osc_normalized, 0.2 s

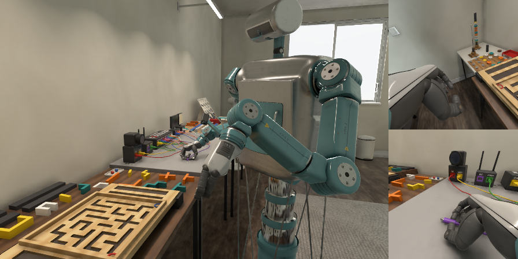R 149 -557 -3, 43 46 -77, 74 -68 0, 1, tips 19 34 106, 21 55 108, 6 44 72. L 540 239 190, 32 -27 -91, -65 -76 0, 10, tips 17 -29 106, 17 -65 108, 7 -44 74. Base. Camera 810 702 436, -48 -86 -18, -87 49 0

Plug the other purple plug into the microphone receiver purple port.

[0.002, 0.001, 0.006, 0.000, 0.000, 0.000, 1.00, 0.002, 0.014, -0.010, 0.001, -0.013, -0.008, 0.000, 0.001, -0.014, 0.000, 0.000, 0.000, 0.000, 0.000, 0.000, 0.80, 0.000, 0.000, 0.000, 0.000, 0.000, 0.000, 0.000, 0.000, 0.000, 0.000, 0.000, 0.000]
